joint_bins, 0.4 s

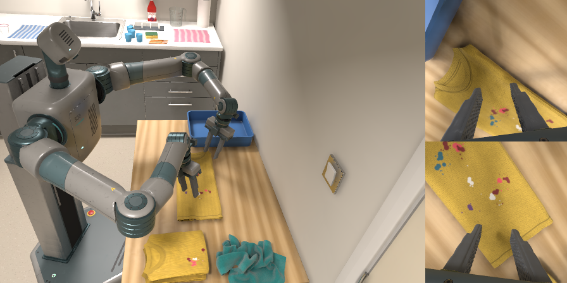R joints 87 26 -90 117 -104 86 29, 553 -46 867, 19 7 -98, 87 -48 13, 50. L joints 95 39 -102 95 -75 84 -65, 597 215 867, -19 -7 -98, 87 -48 -13, 50. Torso joints 630. Base. Camera 704 -914 1798, -7 79 -61, 98 16 8

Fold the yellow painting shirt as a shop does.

124 116 129 139 115 137 197 100 123 114 133 113 134 136 81 99 129 128 128 128
